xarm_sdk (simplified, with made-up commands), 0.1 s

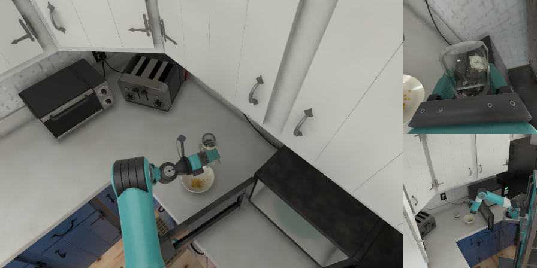R 748 -257 284, 51 -83 -24, -23 -40 89, 65. Camera 255 -249 1205, 54 3 -84, 3 -100 -2
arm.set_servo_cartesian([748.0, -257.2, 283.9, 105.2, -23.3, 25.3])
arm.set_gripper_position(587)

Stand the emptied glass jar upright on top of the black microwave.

arm.set_servo_cartesian([740.6, -287.6, 322.0, 102.8, -4.3, 29.8])
arm.set_gripper_position(452)
